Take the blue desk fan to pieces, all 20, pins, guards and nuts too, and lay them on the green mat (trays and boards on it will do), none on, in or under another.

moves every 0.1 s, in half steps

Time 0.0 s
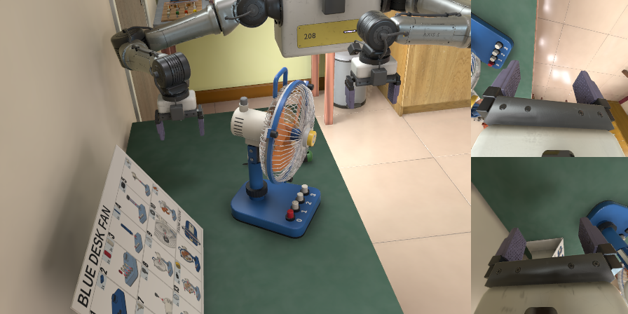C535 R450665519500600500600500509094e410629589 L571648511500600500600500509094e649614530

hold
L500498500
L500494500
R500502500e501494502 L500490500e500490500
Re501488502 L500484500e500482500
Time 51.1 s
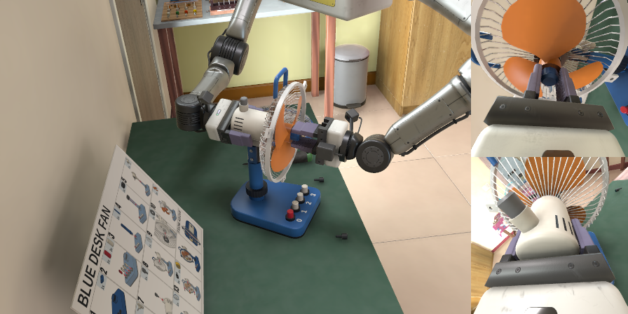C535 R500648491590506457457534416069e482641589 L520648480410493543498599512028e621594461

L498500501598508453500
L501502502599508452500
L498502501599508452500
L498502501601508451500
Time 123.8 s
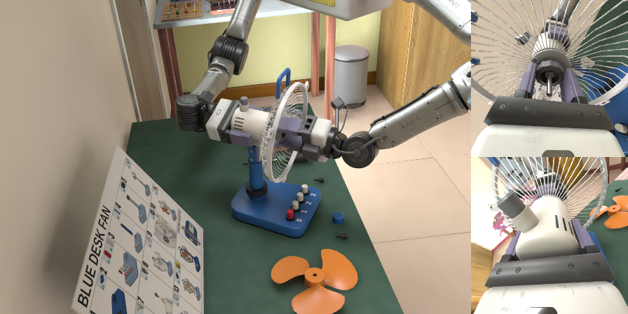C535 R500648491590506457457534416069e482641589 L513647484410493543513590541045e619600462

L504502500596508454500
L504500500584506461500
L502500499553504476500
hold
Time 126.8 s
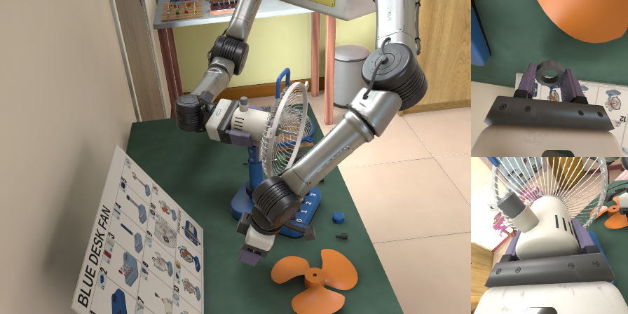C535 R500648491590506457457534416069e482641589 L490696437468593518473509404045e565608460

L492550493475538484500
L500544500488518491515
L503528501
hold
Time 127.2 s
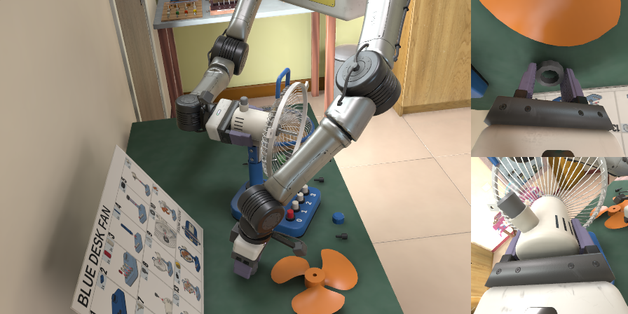C535 R500648491590506457457534416069e482641589 L489705436478597511456500410045e556612465

L500502500
hold
hold
hold
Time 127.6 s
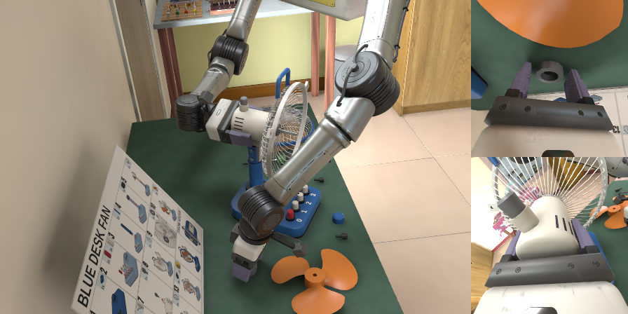C535 R500648491590506457457534416069e482641589 L489705436478597511457500410060e556612465

hold
L503472501507502508473
L505446501512504516500
L512430505523506533500
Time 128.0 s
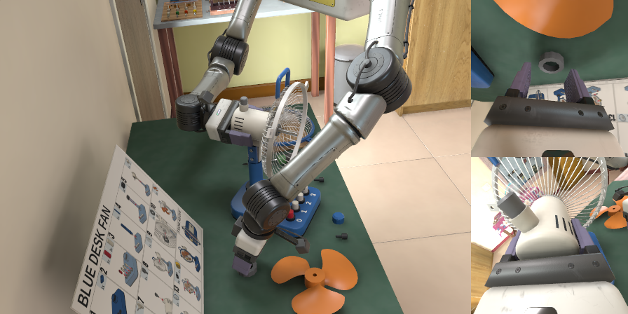C535 R500648491590506457457534416069e482641589 L489698436471594517455502411057e561610462

L515430514534508547500
L526426522537510557500
L535418524537510560500
L543410526538510561500
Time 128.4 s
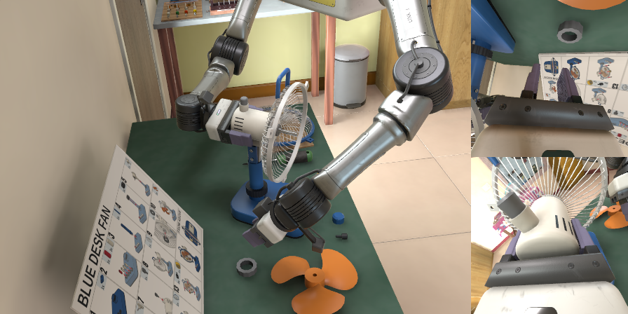C535 R500648491590506457457534416069e482641589 L495682441440569541448505415033e581610459

L546406529538508561500
L551400533538508561500
L554396534538508561500
L550396531535506561500
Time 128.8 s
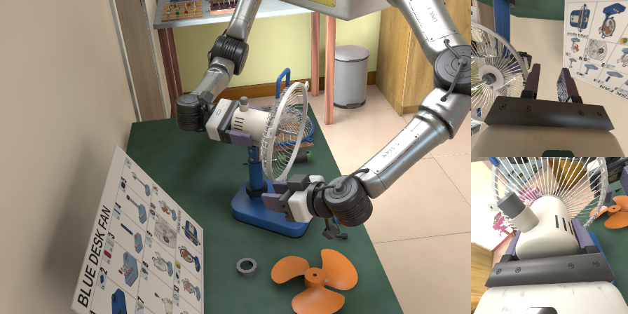C535 R500648491590506457457534416069e482641589 L505664447424531556442504419033e600611461

L544404528530504556500
L527428524525504543500
L513454518518504531500
L503478510510502517500
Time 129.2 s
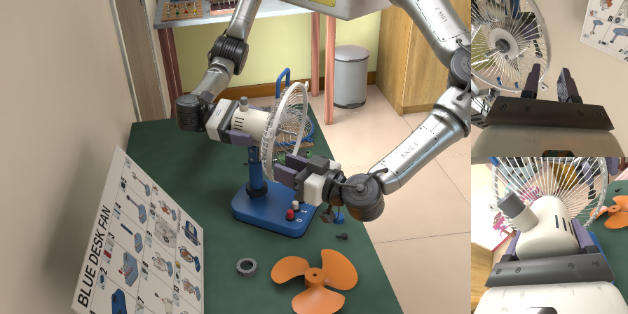C535 R500648491590506457457534416069e482641589 L511649451421496561439499421033e608613463

hold
hold
hold
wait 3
L488500511
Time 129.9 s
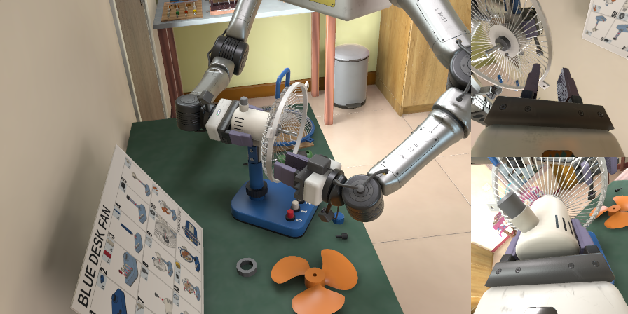C535 R500648491590506457457534416069e482641589 L511648452421493561439498421033e608613463

L475498521
L469498527
L470498524500500500468
L476498518
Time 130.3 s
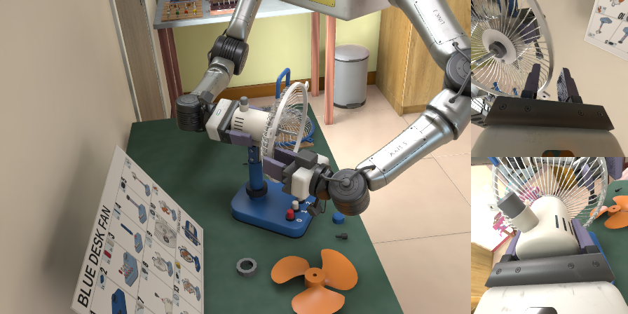C535 R500648491590506457457534416069e482641589 L505647457421493561439499421033e606615464

L482498513
L491498508
hold
hold
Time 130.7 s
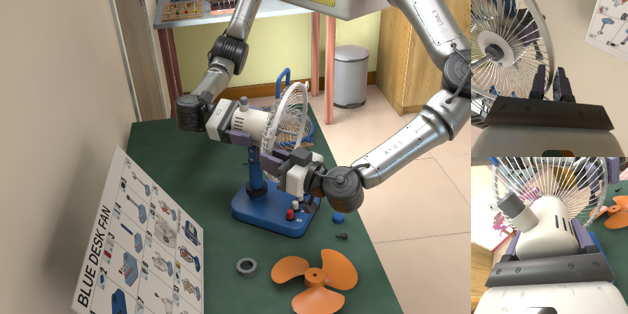C535 R500648491590506457457534416069e482641589 L503647459421493561439499421017e605615464

hold
hold
hold
hold
L509502495
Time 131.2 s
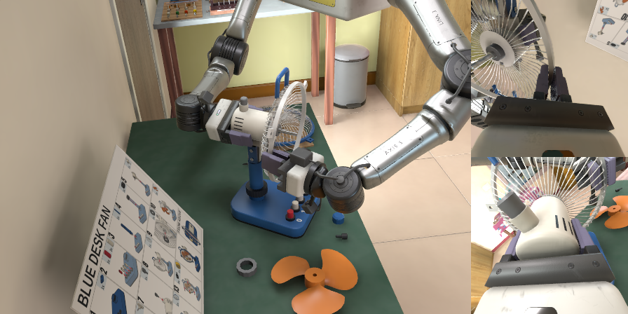C535 R500648491590506457457534416069e482641589 L503647458421493562438499421009e605615464

L521502488
L532502484
L537502481
L543504478
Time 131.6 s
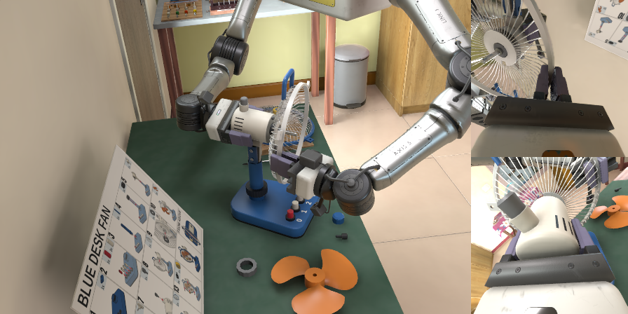C535 R500648491590506456457534417069e483641589 L509648456421493561439499421009e608614464

L541502479
L539502480
L538502483
L537502484
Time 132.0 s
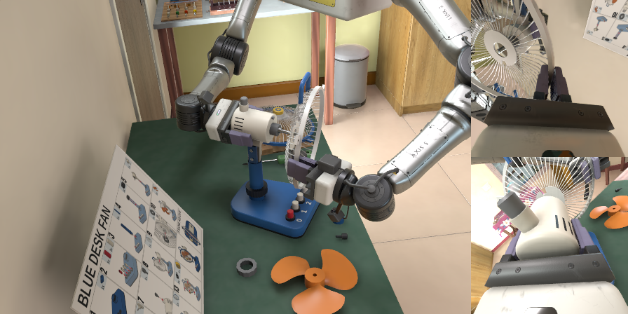C535 R500648491590506457457534416069e482641589 L517648452421493561439498421009e612611464

L534502483
L527502487
L518502492
hold
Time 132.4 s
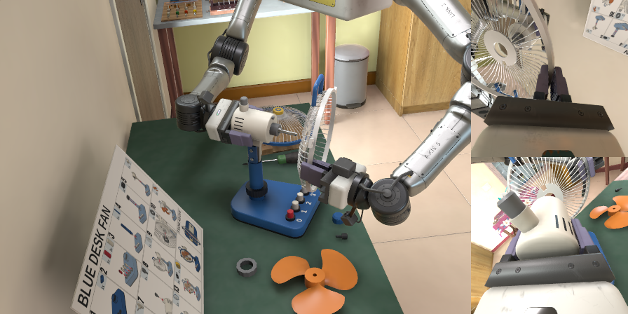C535 R500648491590506457457534416069e482641589 L523649449421493561439498421009e614610464

hold
hold
R500500500501500502525
hold
hold
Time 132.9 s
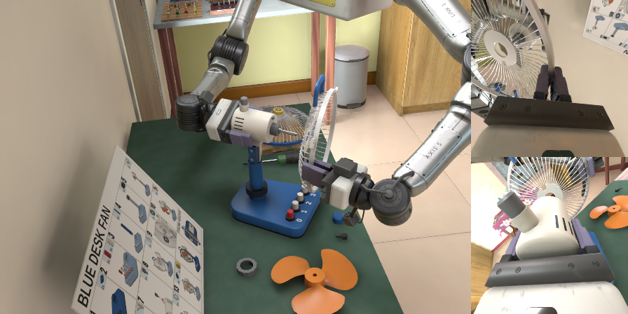C535 R500648491590506457457534416069e482641589 L523649449421493561439498421009e614610464

hold
hold
hold
hold
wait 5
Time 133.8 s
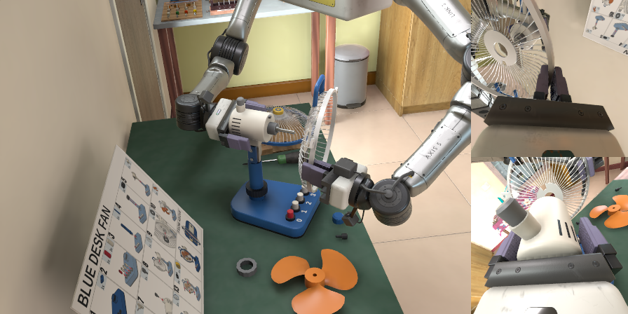C535 R500648491590507457457534416094e482641589 L523649449421493561439498421009e614610464

R485498506
R460496518
R431496533
R411494542501500502500
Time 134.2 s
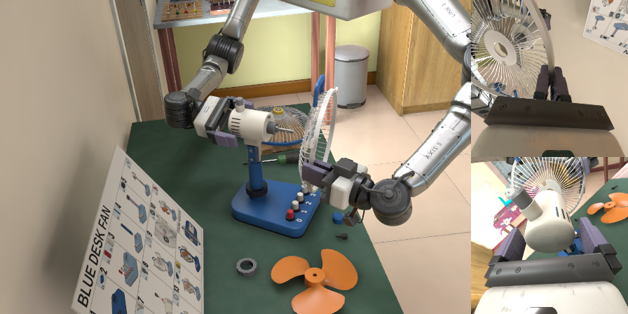C535 R490648496590507457457534416094e478641592 L523649449421493561439498421009e614610464

R416488546508500514500
R436476549521498532500e430480543
R454464552530496545500e422470549
R459456561533496550500
